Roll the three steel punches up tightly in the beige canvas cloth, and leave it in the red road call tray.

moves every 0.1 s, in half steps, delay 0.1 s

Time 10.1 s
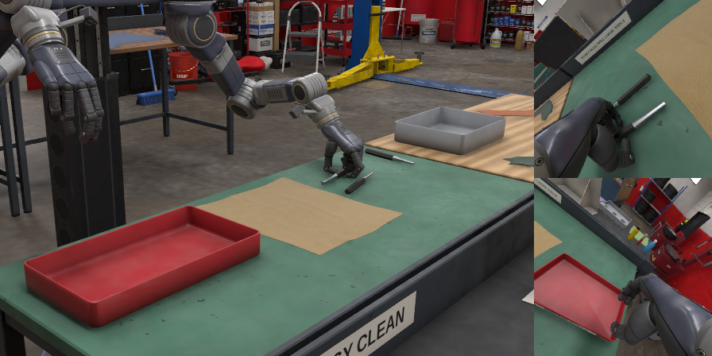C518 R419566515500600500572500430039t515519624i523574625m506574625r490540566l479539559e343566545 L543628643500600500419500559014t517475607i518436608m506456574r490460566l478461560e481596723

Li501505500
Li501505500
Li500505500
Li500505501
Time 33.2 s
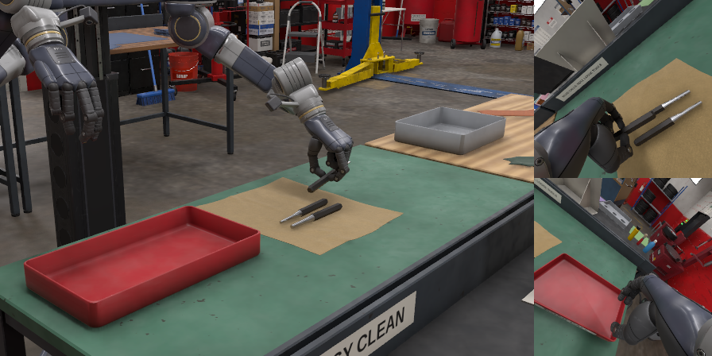C518 R419566515500600500572500430039t515519624i523574625m506574625r490540566l479539559e343566545 L527612589499600500423500564003t518467606i519443608m507455563r490458556l478459551e510584684

L454504428498510499500e499490434
L461514441498508499500e494496448
L473528463500506500500e489504467
L487540483e488512489
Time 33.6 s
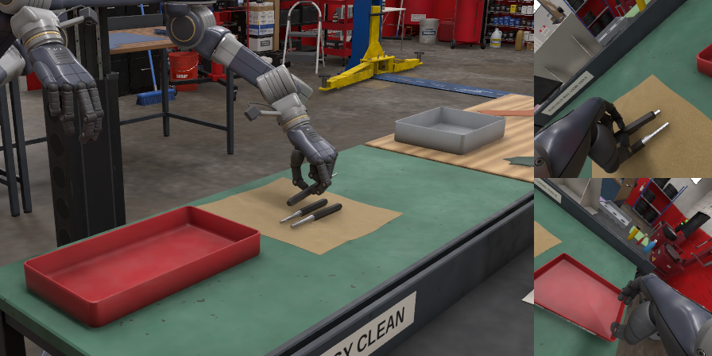C518 R419566515500600500572500430039t515519624i523574625m506574625r490540566l479539559e343566545 L517615574500600500428500569003t518467606i519443608m507455563r490458556l478459551e509582670

L495542496e489518502
L499534502e491516506
L500520503e495510504
L500508503e498504503
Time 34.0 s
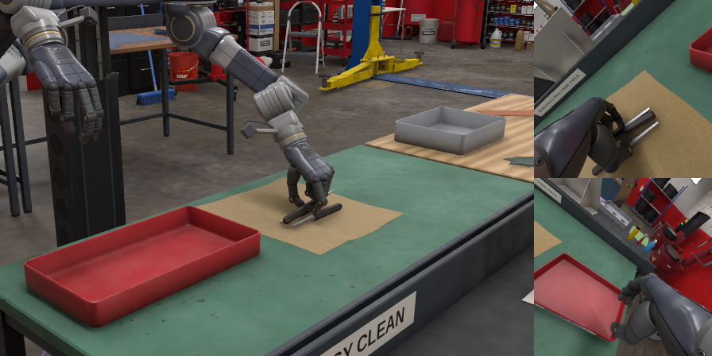C518 R419566515500600500572500430039t515519624i523574625m506574625r490540566l479539559e343566545 L517623573500600501428500570003t518467606i519443608m507455563r490458556l478459551e507584669

Le499500502
hold
hold
R522510514 Lt499497498i500504497
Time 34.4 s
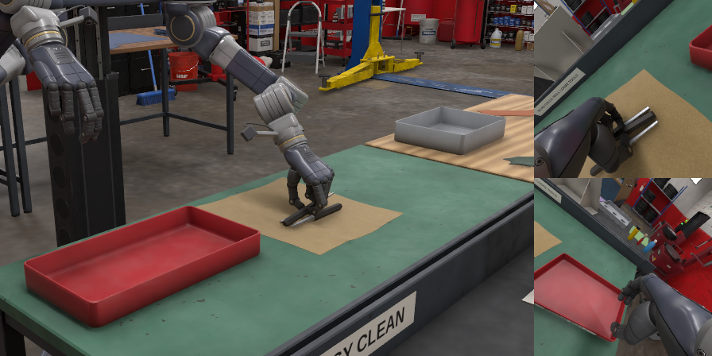C518 R419566515500600500572500430039t515519624i523574625m506574625r490540566l479539559e343566546 L516624572500600500428500570003t518467606i519443608m507455563r490458556l478459551e507585669

R548522526 Lt501500500i500501500
R571532535 L500496503t500502500i500499500
R582538541 L500492503t500504501i500497500
R585542543e558508486 L500476503t500504501i500496500
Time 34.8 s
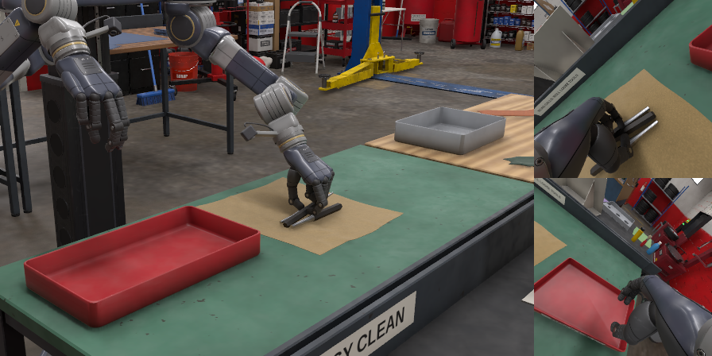C518 R429571519500600500572500430039t515519624i523574625m506574625r490540566l479539559e349567544 L516624573500600500428500570004t519467607i519442609m507455563r490458556l478459551e507585669

R585542543e560506487 L504458505t499507500i499491500m500501503r500501502l500501501
R586542541e566508489 L519444519t499506500i499491499m500500506r500501504l501503503
R588542543e570510492 L539440534m500500506l501502505
R587542544e574508498 L560456550t499501499i499497499m500500506r500501506
